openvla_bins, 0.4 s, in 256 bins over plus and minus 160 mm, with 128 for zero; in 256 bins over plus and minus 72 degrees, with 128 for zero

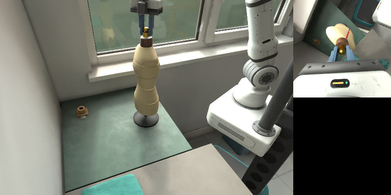R -1 -258 742, 0 79 61, 91 26 -33, 25. Base. Camera 721, 0 -79 -61

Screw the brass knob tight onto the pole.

128 128 129 128 192 179 0 128 128 128
